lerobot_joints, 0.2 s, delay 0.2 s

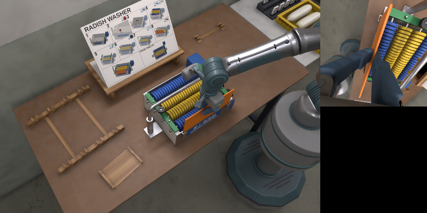R joints -73 20 92 -1 68 155, 188 518 215, 1 0 -100, 99 16 1, 4. Torso joints 72. Base. Camera -240 927 1172, 46 -23 -86, -44 -90 0
{"j1.pos": -73.4, "j2.pos": 19.7, "j3.pos": 92.0, "j4.pos": -0.8, "j5.pos": 67.6, "j6.pos": 154.8, "grip.pos": 4, "t1.pos": 71.8, "forward.pos": 0.0, "left.pos": 0.0, "turn_left.pos": 0.0}

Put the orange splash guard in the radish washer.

{"j1.pos": -73.5, "j2.pos": 20.2, "j3.pos": 93.0, "j4.pos": -0.9, "j5.pos": 66.3, "j6.pos": 154.9, "grip.pos": 0, "t1.pos": 71.9, "forward.pos": 0.0, "left.pos": 0.0, "turn_left.pos": 0.0}
